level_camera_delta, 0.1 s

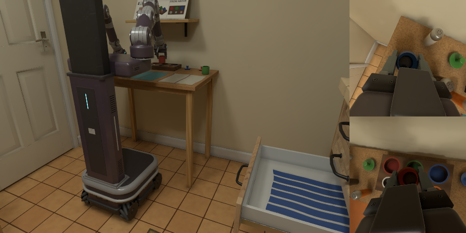R -106 294 1959, 7 76 65, 99 0 -10, 54. L -441 341 2069, 13 76 63, 98 1 -21, 54. Base. Camera 1167, -1 38 92, 100 2 0

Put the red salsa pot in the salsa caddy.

R497500501499493501494 L500500500500500500494 B500500500
